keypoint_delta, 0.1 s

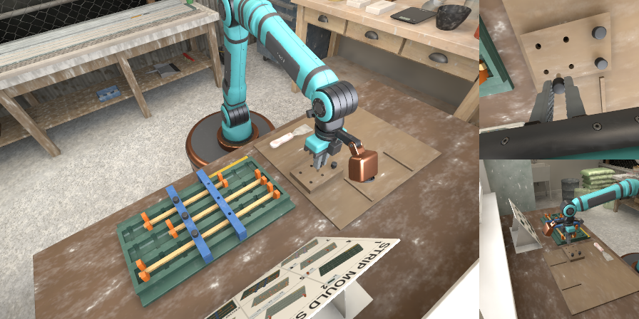R 195 589 501, 0 100 0, 84 0 54, 16. Base. Camera 695, -7 74 67, 100 9 0

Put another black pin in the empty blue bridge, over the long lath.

R437487469512499509485500492 B500500500
